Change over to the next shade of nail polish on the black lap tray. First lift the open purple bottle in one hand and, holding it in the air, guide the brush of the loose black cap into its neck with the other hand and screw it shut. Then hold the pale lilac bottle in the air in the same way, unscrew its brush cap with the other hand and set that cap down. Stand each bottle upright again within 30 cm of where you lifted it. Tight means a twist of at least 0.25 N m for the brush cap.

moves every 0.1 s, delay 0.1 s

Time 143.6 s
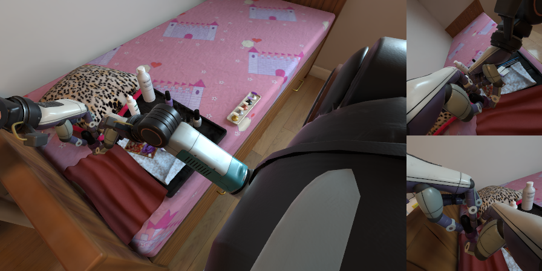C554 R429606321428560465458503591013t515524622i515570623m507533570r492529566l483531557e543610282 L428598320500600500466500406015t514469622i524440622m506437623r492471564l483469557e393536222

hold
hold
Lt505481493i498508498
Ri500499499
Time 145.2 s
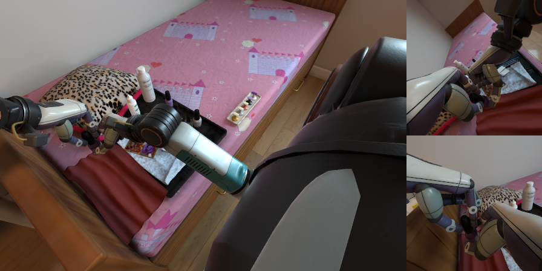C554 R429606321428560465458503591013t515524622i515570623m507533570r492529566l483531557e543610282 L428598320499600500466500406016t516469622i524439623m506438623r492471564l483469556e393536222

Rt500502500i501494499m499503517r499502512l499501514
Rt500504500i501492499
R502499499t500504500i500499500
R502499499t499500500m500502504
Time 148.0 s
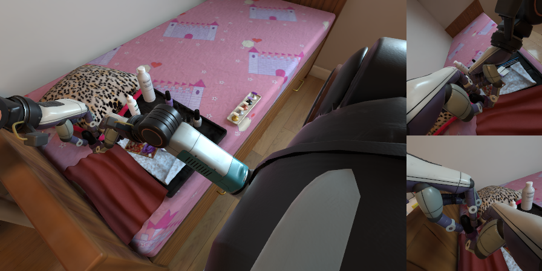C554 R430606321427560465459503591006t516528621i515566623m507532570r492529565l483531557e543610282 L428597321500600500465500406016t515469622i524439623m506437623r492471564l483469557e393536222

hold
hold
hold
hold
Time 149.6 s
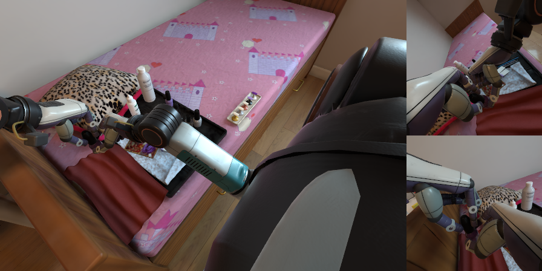C554 R430606321427560465459503591006t515528621i516567623m507532570r492529565l483531556e543610282 L428598321500600500465500406016t515469622i524439623m506438623r492471564l483469557e393536222

Rt503534483i502461483 L500500500500503500500t502470486i497514496m500514493
R500499499i506462484 L500499500500509500500t502467484i497516495m500516492
L500499500500517500500t503464481i496518494m499518491
L500500500500520500500
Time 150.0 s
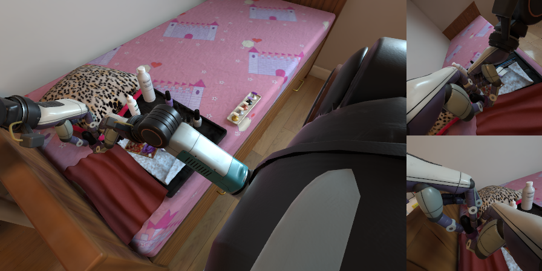C554 R429606321428560465459503591005t514529621i516566623m507532570r492529565l483531556e543610282 L428598320500600500459499409014t517469622i524440622m506439622r492471564l483469557e393537222

L500499500500520500500t502464481
L501498500500520500500
L500499501500520500500e506504511
R500500499 L499500501500520500500t500466481i498519493
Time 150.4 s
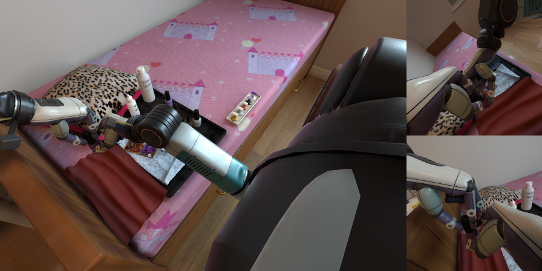C554 R429606321427559465459503591005t514529621i515566623m507532570r492529565l483531556e543610282 L428597320500600499433500426012t518467622i522439622m500442622r492471564l483469557e395541225

Rt505536482i507460483 L499499500500519500500
L500499500500512500500t497467482i498521493
hold
R500499499 Lt495469483i499524492m505515491
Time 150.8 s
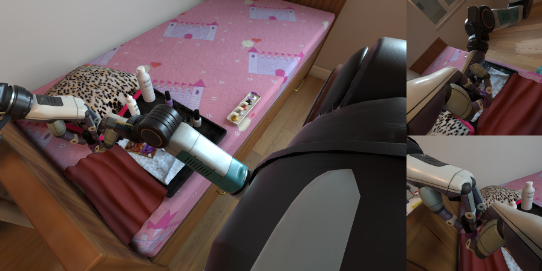C554 R429606321428560465459503591005t516529621i516566623m507532570r492529565l483531556e543610281 L428598320500600499417500445011t520466621i521437623m500442622r492471564l483469557e398543230

R501499499
Lt493468483i499523492
Li496521493m499515492
R500499500t503539480i507461482 L501500500500501500500t491466481i495519493m497514493
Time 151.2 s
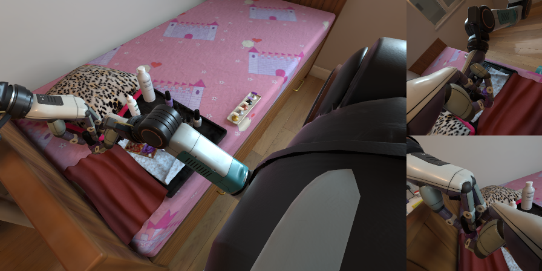C554 R430606321428560465459503591005t518528622i516564622m507532570r492529565l483531556e543610281 L428597320500600500417500445013t521468621i526439623m508440622r492471564l483469557e398543230

L501500500500507500500
L501500500500513500500
L501500500500516500500t493467482m500517491
L501500500500516500500t493469483m501518490
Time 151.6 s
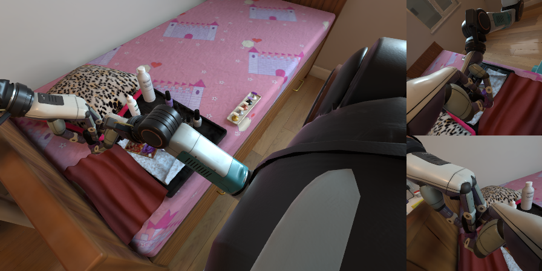C554 R430606321427560466459503591005t520528622i515564622m507532570r492529565l483531556e543610281 L428597320500600499412500453013t518466621i525439623m504439623r492471564l483469557e399543232

L500500500500511500500
hold
R500499500 Lm497517492
Rt497540480i507463483
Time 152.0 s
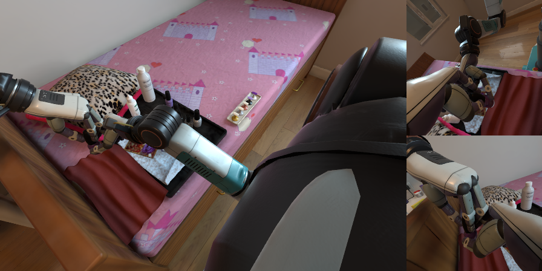C554 R430606321427560466459503591005t522527622i516563622m507532570r492529565l483531556e543611281 L428597321500600499406500467014t518467621i526439623m509438623r492471564l483469557e402544236

hold
Lt493469484m499519491
hold
L500500499501506500500
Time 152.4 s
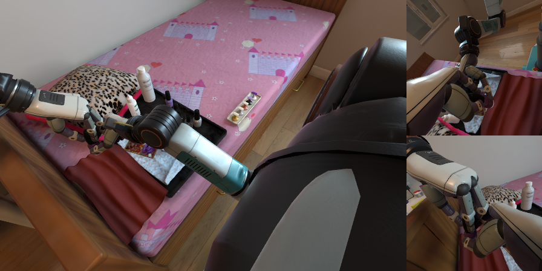C554 R430606321427560466459503591005t521528622i516563622m507532570r492529565l483531556e543611281 L428597321500600499406500467013t517466620i525439622m505438623r492471564l483469557e402544236

L500500499501513500500t493469484m501520489
L501500500500516500500e510496516
L501500501500516500500
Rt500540479i508461482 L500500500500512500500m499518491
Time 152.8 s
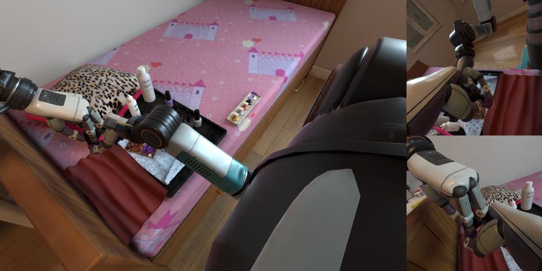C554 R429607321427560466459503591005t521528623i516563622m507532570r492529565l483531556e543611281 L428597320500600500402500481013t517466621i525439622m507437623r492471564l483469557e404543240

hold
hold
hold
hold
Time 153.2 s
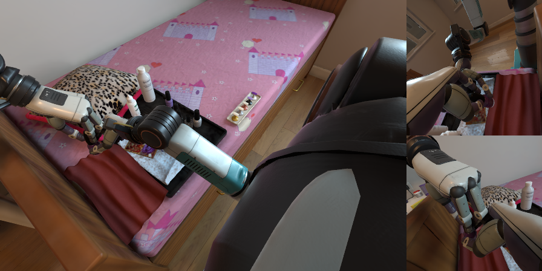C554 R429607321427560466460503591005t523527623i516563622m507532570r492529565l483531556e543611281 L428597321500600500400500490013t518466621i525439622m507438623r492471564l483469557e406543243

hold
hold
L500500499500508500500
L500500499500515500500
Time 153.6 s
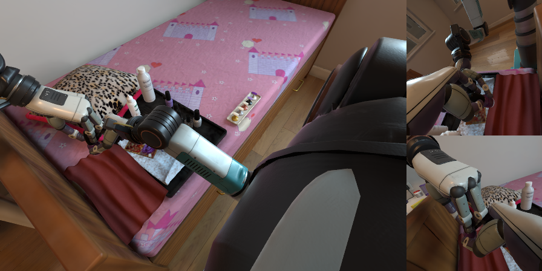C554 R429607321427560466459502591005t523527623i516563622m507532570r492529565l483531556e543611281 L428597321500600500400500491013t518466621i525439622m507438623r492471564l483469557e406543243

Rt498542478i508461481 L501501500500517501500
L501501500500516501500
L500500499500511500500
hold
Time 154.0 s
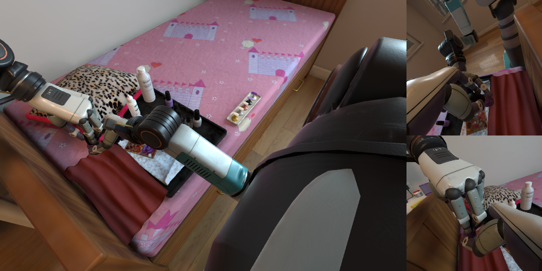C554 R429607321427560466460502591005t525527623i516562622m507532570r492529565l483531556e543611281 L428597321500600500401500512013t519466621i525439623m507438623r492471564l483469557e411542249

L500501499
hold
hold
hold
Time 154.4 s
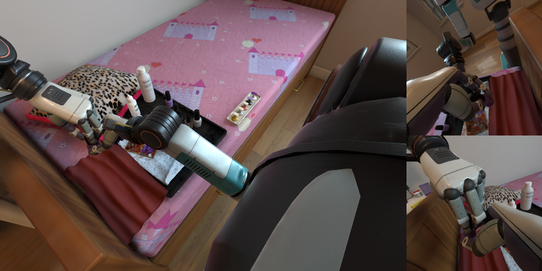C554 R429607321427560467460502592005t525527623i516562622m507532570r492529565l483531556e543611280 L428597321500600499401500515013t519466621i525439623m507438623r492471564l483469557e412542250

L500501499500509500500
L500501499500515500500
L500501499500511500500
L500501499
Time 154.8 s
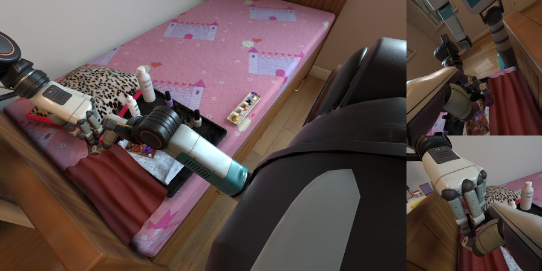C554 R429607321427560467460502592005t525527623i516562622m507532570r492529565l483531556e543611280 L428597321500600499403500525013t520466621i525439623m507438623r492471564l483469557e415542253

hold
hold
hold
hold
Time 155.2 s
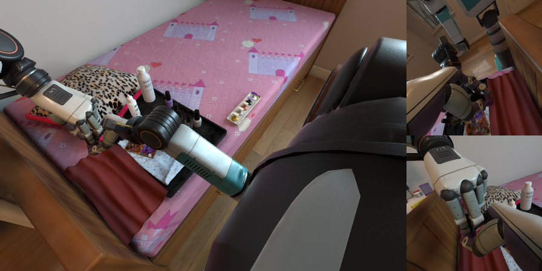C554 R429607321427560467460502592005t525526623i516561622m507532570r492529565l483531556e543611280 L428597321500600499404501528013t520466621i525438623m507438623r492471564l483469557e416541254

hold
hold
hold
hold
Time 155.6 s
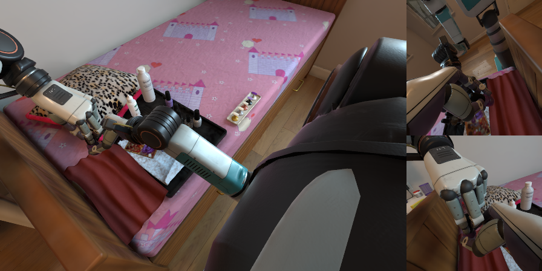C554 R429607321427560467460502592005t525526623i516561622m507532570r492529565l483531556e543611280 L428597321500600499404501528013t520466621i525438623m507438623r492471564l483469557e416541254

hold
hold
hold
hold
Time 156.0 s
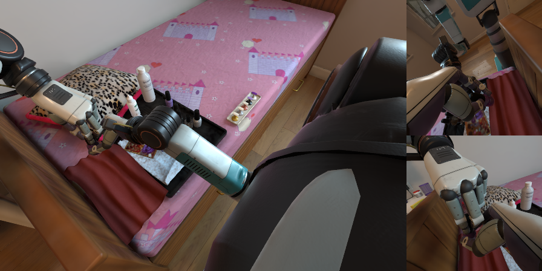C554 R429607321427560467460502592005t525526623i516561622m507532570r492529565l483531556e543611280 L428597321500600499404501528013t520466621i525438623m507438623r492471564l483469557e416541254

hold
hold
hold
hold
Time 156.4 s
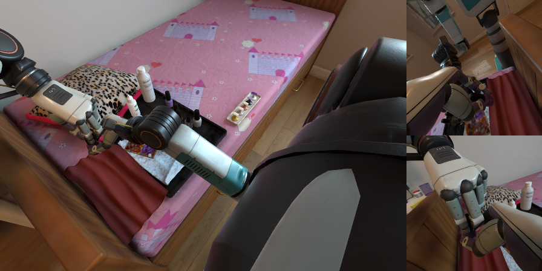C554 R429607321427560467460502592005t525526623i516561622m507532570r492529565l483531556e543611280 L428597321500600499404501528013t520466621i525438623m507438623r492471564l483469557e416541254

hold
hold
hold
hold
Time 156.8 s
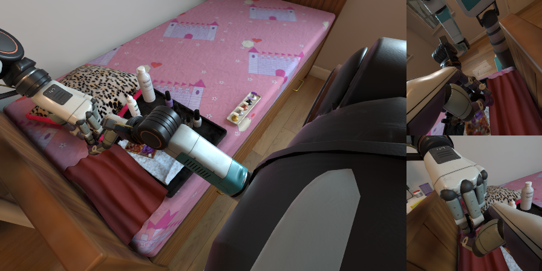C554 R429607321427560467460502592005t525526623i516561622m507532570r492529565l483531556e543611280 L428597321500600499404501528013t520466621i525438623m507438623r492471564l483469557e416541254

hold
hold
hold
hold
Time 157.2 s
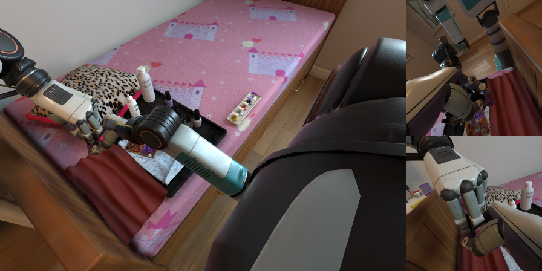C554 R429607321427560467460502592005t525526623i516561622m507532570r492529565l483531556e543611280 L428597321500600499404501528013t520466621i525438623m507438623r492471564l483469557e416541254

hold
hold
hold
hold
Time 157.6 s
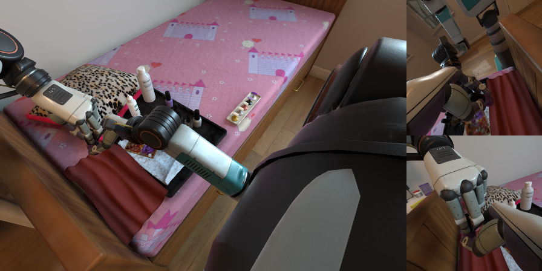C554 R429607321427560467460502592005t525526623i516561622m507532570r492529565l483531556e543611280 L428597321500600499404501528013t520466621i525438623m507438623r492471564l483469557e416541254

hold
hold
hold
hold
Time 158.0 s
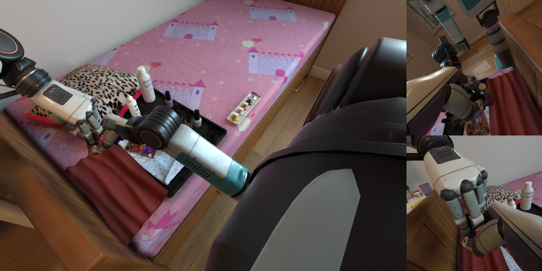C554 R429607321427560467460502592005t525526623i516561622m507532570r492529565l483531556e543611280 L428597321500600499404501528013t520466621i525438623m507438623r492471564l483469557e416541254

hold
hold
hold
hold
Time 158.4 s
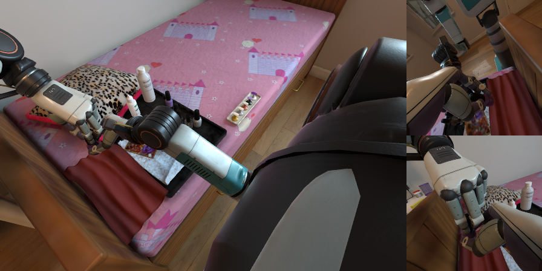C554 R429607321427560467460502592005t525526623i516561622m507532570r492529565l483531556e543611281 L428597321500600499404501528013t520466621i525438623m507438623r492471564l483469557e416541254

hold
L500499500500500500500
hold
hold
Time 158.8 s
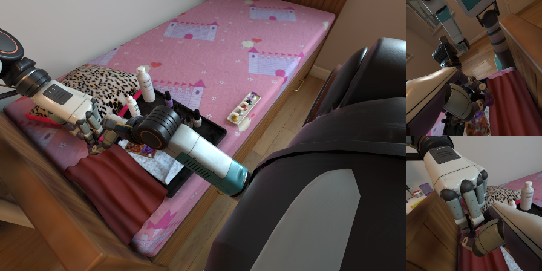C554 R429607321427560467460502592005t525527623i516561622m507532570r492529565l483531556e543611280 L428597321500600499404501527013t520466621i525438623m507438623r492471564l483469557e416541254

hold
hold
hold
L500501499
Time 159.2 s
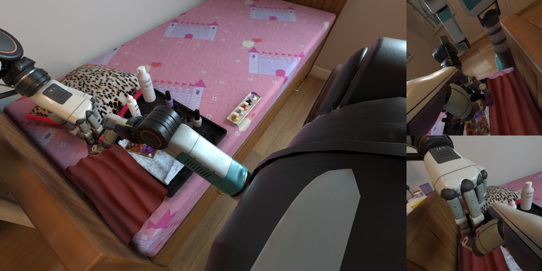C554 R429606321427560466460502592005t526527623i516562622m507532570r492529565l483531556e543611281 L428597321500600499404501527013t520466621i525438623m507438623r492471564l483469557e416541254

L500499500500500500500
L500499500
hold
hold
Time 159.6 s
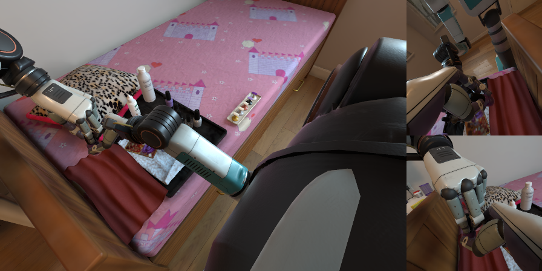C554 R429607321427560467460502592005t526527623i516561622m507532570r492529565l483531556e543611281 L428597321500600498403501525013t520466621i525439623m507438623r492471564l483469557e416541254

hold
Rt494540481i506466485 Lt494483493i498511497m499510496r500500499
Rt494537483i506469487 Lt499498500i500501500m500501500r500500499l501500500
Rt493535485i505471488 Lt500501500i500499500m500499500r499500500l499500500
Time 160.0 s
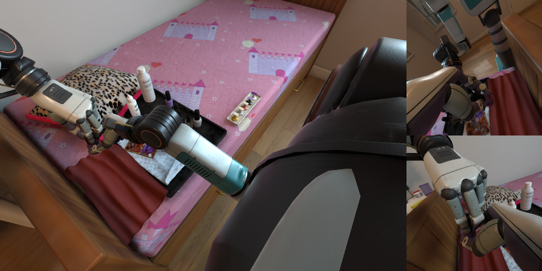C554 R430607321427560467460502592005t525527623i516562622m507532570r492529565l483531556e543611281 L428597321500600498403501525013t520466621i525438623m506438623r492471564l483469557e416541254

Rt495533486i505472489 Lt498501500r499500500l499500500
Rt498532487i505473490 Li499500500m501498500r499500500l500500501
Rt500530488 Lt498501500i500499500m501499500r501500500l501500500
Rt502529489i505473491 Lt498504499i500496499m501495499r501500500
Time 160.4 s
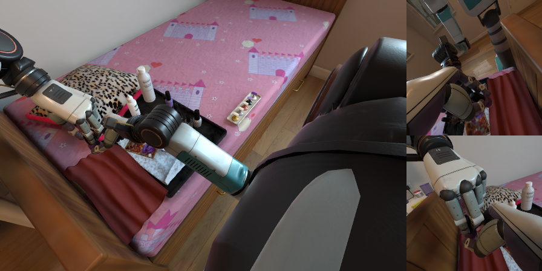C554 R430606321427560466459502591006t519528623i516564622m507532570r492529565l483531556e543610281 L428597321500600499403501526017t521469621i526436623m506437623r492471564l482469556e416541254

Lt496509500i499491499m500491499r500499504l500500502
Lt495510501i499490500m500490500r499499506l500500509
Rt503528489i505473491 Lt496506501i499494500m499494500
Li499499501r499499504
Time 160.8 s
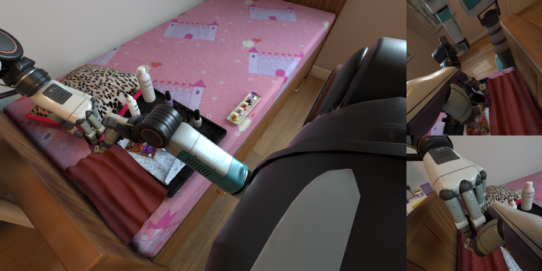C554 R430606321427560465459503591005t519528623i515565623m507532570r492529565l483531556e543610282 L428597321500600499404501526033t518476621i525428622m507428622r492470568l482469559e416541254

Rt503527489i505474491 Lm500501500r500499503
Ri504474492 Lr500499503l500499502
Lr500499503l500499502
Lr499499503l500499502
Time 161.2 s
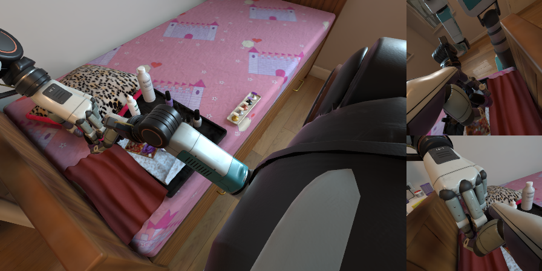C554 R430606321427560465459503591005t521528623i515564622m507533570r492529565l483531556e543610282 L428597321500600499404501527036t516478622i524427623m507427623r492469573l482469565e416541254

Ll500499502
Lr500500502l500499502
Ll500499502
Lr500500501l500499502
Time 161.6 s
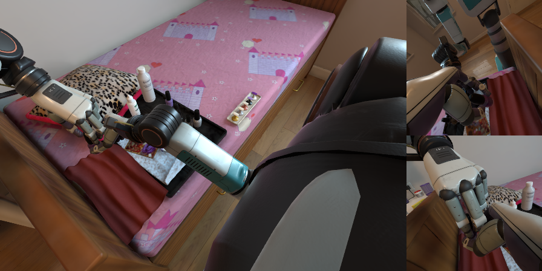C554 R430606321427560465459503591005t522528623i515564622m507533570r492529565l483531556e543610282 L428597321500600499404501527036t516478622i524427623m507427623r491468576l482468567e416541254

Lr500500501l500500503
Rt502527489 Ll500500501
Ll500500501
Ll501500501
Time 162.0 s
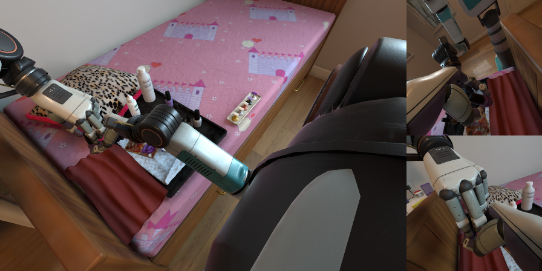C554 R430606321427560465459503591005t522528623i515564622m507533570r492529565l483531556e543610282 L428597321500600499404501527036t516478622i524427623m507427623r491468578l482468570e416541254

hold
hold
L501489498501503501500
L501478497502504501500
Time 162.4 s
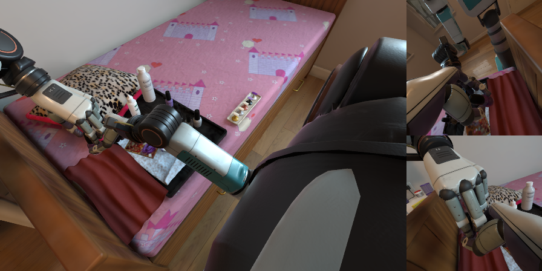C554 R430607321427560465459503591005t524528623i516563622m507533570r492529565l483531556e543610282 L428597321501600499404501527036t516478622i524427623m507427623r491468578l482468570e416541254

L501475498
L499479499500501500500e497486500
L499488499e499490502
Le499496500
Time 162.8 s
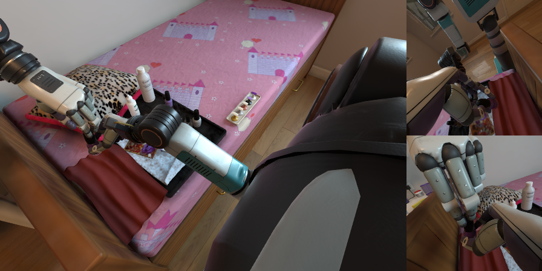C554 R429607321428560465458503591005t525528623i516563622m507533570r492529565l483531556e543610282 L428588320499600500405499530036t516478622i524427623m507427623r491468578l482468570e414536252

hold
L500499500
hold
hold
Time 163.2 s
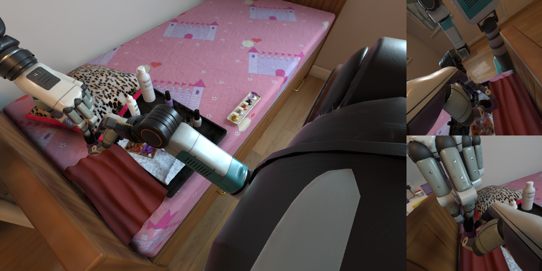C554 R429606321428560465458503591005t525528623i516563622m507532570r492529565l483531556e543610282 L428587320500600500405499531036t516478622i524427623m507427623r491468578l482468570e413535252

L501500500
hold
hold
hold
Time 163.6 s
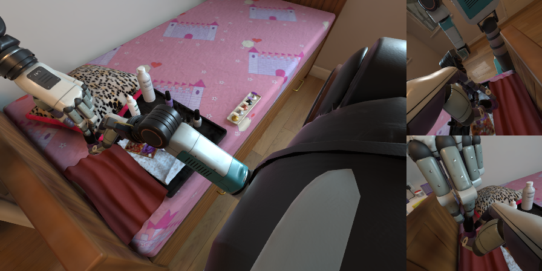C554 R430606321428560465459503591005t525528623i516563622m507532570r492529565l483531556e543610282 L429587320500600500405499531036t516478622i524427623m507427623r491468578l482468570e413535253

hold
hold
hold
hold
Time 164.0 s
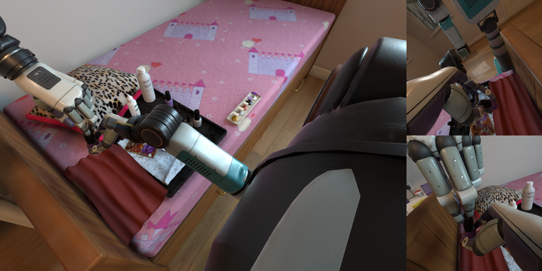C554 R430606321428560465459503591005t525528623i516563622m507533570r492529565l483531556e543610282 L429587320500600500405499531036t516478622i524427623m507427623r491468578l482468570e413535253

hold
hold
hold
hold
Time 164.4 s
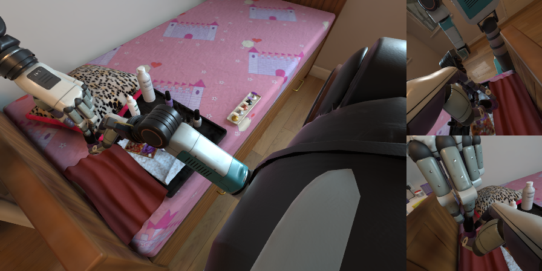C554 R430606321428560465459503591005t525528623i516563622m507533570r492529565l483531556e543610282 L429587320500600500405500531036t516478622i524427623m507427623r491468578l482468570e413535253

hold
hold
hold
hold
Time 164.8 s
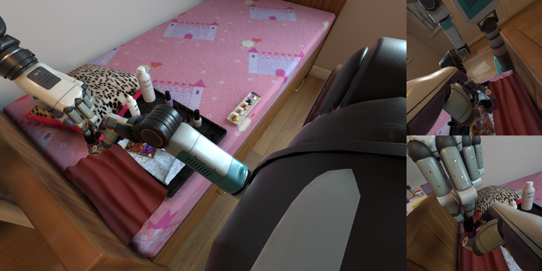C554 R430606321428560465459503591005t525528623i516563622m507533570r492529565l483531556e543610282 L429587320500600500405500531036t516478622i524427623m507427623r491468578l482468570e413535253

hold
hold
hold
hold
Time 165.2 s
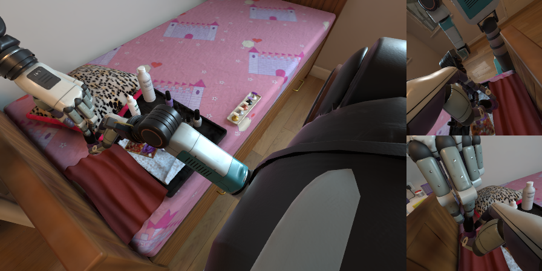C554 R429606321428560465458503591005t525528623i516563622m507533570r492529565l483531556e543610282 L429587320500600500405499531036t516478622i524427623m507427623r491468578l482468570e413535253

L500500501500500500500
hold
hold
L501499499
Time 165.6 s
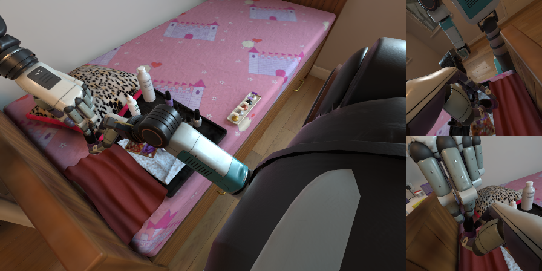C554 R430606321427560465459503591005t525528623i516563622m507533570r492529565l483531556e543610282 L429587321500600500405500531036t516478622i524427623m507427623r491468578l482468570e414535253

L500499498
L500499499
hold
hold
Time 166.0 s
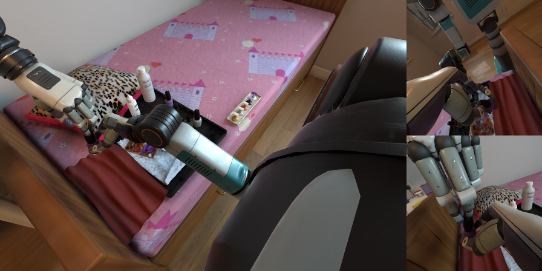C554 R430606321428560465459503591005t525528623i516563622m507533570r492529565l483531556e543610282 L428587320500600500405500531036t516478622i524427623m507427623r491468578l482468570e414535253

hold
hold
hold
hold
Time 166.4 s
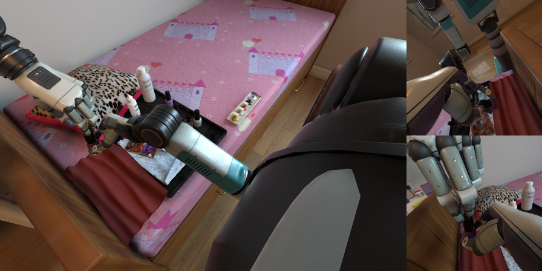C554 R430606321428560465459503591005t525528623i516563622m507532570r492529565l483531556e543610282 L429587320500600500405500531036t516478622i524427623m507427623r491468578l482468570e414535253

hold
hold
hold
hold
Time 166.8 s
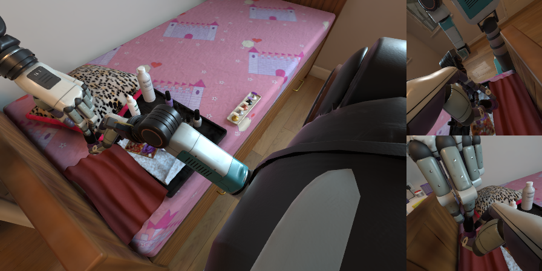C554 R430606321428560465459503591005t525528623i516563622m507533570r492529565l483531556e543610282 L429587320500600500405500531036t516478622i524427623m507427623r491468578l482468570e414535253

hold
hold
hold
hold
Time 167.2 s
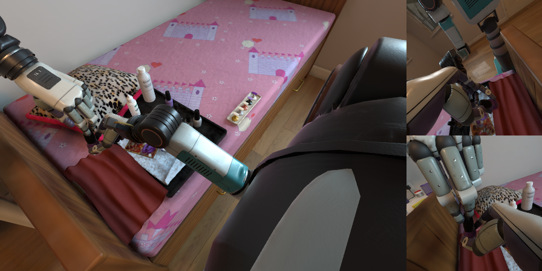C554 R430606321428560465459503591005t525528623i516563622m507533570r492529565l483531556e543610282 L429587320500600500405500531036t516478622i524427623m507427623r491468578l482468570e414535253

hold
hold
hold
hold
